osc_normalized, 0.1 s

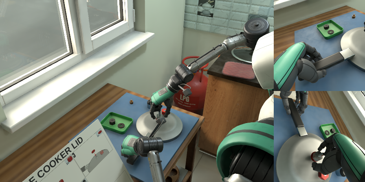R 509 -45 79, -1 -1 -100, 65 76 -1, 22, tips 15 20 124, 15 73 125, 6 43 74, -10 40 66, -21 39 59. L 477 145 45, 9 -40 -91, -99 -13 -4, 26, tips 15 -25 124, 20 -66 126, 4 -66 125, -12 -65 122, -28 -63 109. Base. Camera -2 690 819, 54 -62 -56, -76 -64 -3

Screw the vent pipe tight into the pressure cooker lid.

[0.004, 0.004, 0.001, 0.002, -0.002, 0.215, 0.54, 0.000, 0.000, 0.000, 0.000, 0.000, 0.000, 0.000, 0.000, 0.000, 0.000, 0.000, 0.000, 0.000, 0.000, 0.000, 0.000, 0.000, 0.000, 0.000, 0.000, 0.000, 0.77, 0.000, 0.000, 0.000, 0.000, 0.000, 0.000, 0.000, 0.000, 0.000, 0.000, 0.000, 0.000, 0.000, 0.000, 0.000, 0.000, 0.000, 0.000]
